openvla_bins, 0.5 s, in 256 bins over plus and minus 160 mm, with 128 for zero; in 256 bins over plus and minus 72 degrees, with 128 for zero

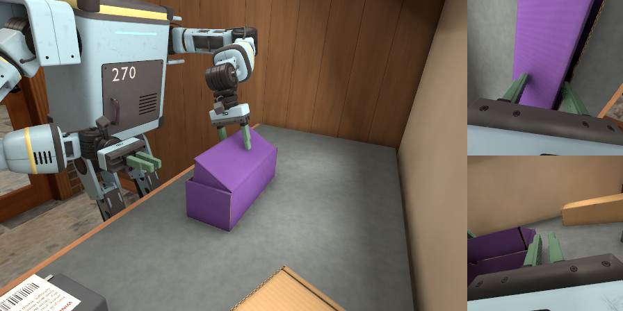R -193 23 634, 88 27 -40, -47 36 -80, 14. L 10 -29 814, 22 94 27, -86 5 50, 64. Base. Camera 450, 3 -91 -41

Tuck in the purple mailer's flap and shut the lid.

128 128 128 128 128 128 32 108 132 140 139 120 147 232 128 128 128
